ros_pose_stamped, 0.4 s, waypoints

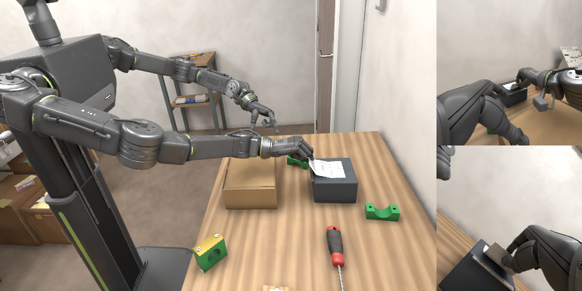R 739 -29 112, 68 -2 -73, 73 -1 68, 0, tips 13 34 104, 15 43 105, 5 37 60, -8 34 53, -18 33 48. L 608 91 139, 1 -68 -73, -95 21 -21, 53, tips 13 5 105, 13 -84 105, 5 -37 62, -8 -34 56, -18 -33 50. Base. Camera 673 -723 589, -23 83 -50, 97 17 -16
right_pose: {position: {x: 0.7391, y: -0.0292, z: 0.1119}, orientation: {x: 0.665, y: 0.651, z: 0.255, w: 0.263}}
right_gripper: {position: 0.0000}
right_thumb: {thumb_x: 0.0127, thumb_y: 0.0339, thumb_z: 0.1037}
right_index: {index_x: 0.0146, index_y: 0.0434, index_z: 0.1048}
right_middle: {middle_x: 0.0053, middle_y: 0.0366, middle_z: 0.0597}
right_ring: {ring_x: -0.0084, ring_y: 0.0341, ring_z: 0.0532}
right_little: {little_x: -0.0176, little_y: 0.0329, little_z: 0.0481}
left_pose: {position: {x: 0.6080, y: 0.0914, z: 0.1393}, orientation: {x: 0.553, y: -0.748, z: 0.299, w: 0.214}}
left_gripper: {position: 0.0526}
left_thumb: {thumb_x: 0.0126, thumb_y: 0.0051, thumb_z: 0.1048}
left_index: {index_x: 0.0129, index_y: -0.0836, index_z: 0.1052}
left_middle: {middle_x: 0.0055, middle_y: -0.0367, middle_z: 0.0623}
left_ring: {ring_x: -0.0082, ring_y: -0.0340, ring_z: 0.0557}
left_little: {little_x: -0.0175, little_y: -0.0332, little_z: 0.0500}
base: {forward: 0.0000, left: 0.0000, turn_left: 0.000}

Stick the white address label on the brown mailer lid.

right_pose: {position: {x: 0.7593, y: -0.0293, z: 0.1851}, orientation: {x: 0.663, y: 0.653, z: 0.258, w: 0.261}}
right_thumb: {thumb_x: 0.0138, thumb_y: 0.0394, thumb_z: 0.1021}
right_index: {index_x: 0.0155, index_y: 0.0372, index_z: 0.1023}
right_middle: {middle_x: 0.0053, middle_y: 0.0366, middle_z: 0.0561}
right_ring: {ring_x: -0.0083, ring_y: 0.0342, ring_z: 0.0499}
right_little: {little_x: -0.0175, little_y: 0.0336, little_z: 0.0449}
left_pose: {position: {x: 0.6071, y: 0.0916, z: 0.1397}, orientation: {x: 0.552, y: -0.748, z: 0.299, w: 0.214}}
left_gripper: {position: 0.0532}
left_thumb: {thumb_x: 0.0126, thumb_y: 0.0058, thumb_z: 0.1045}
left_index: {index_x: 0.0121, index_y: -0.0835, index_z: 0.1053}
left_middle: {middle_x: 0.0055, middle_y: -0.0361, middle_z: 0.0623}
left_ring: {ring_x: -0.0082, ring_y: -0.0340, ring_z: 0.0558}
left_little: {little_x: -0.0173, little_y: -0.0332, little_z: 0.0500}
base: {forward: 0.0001, left: 0.0001, turn_left: 0.000}
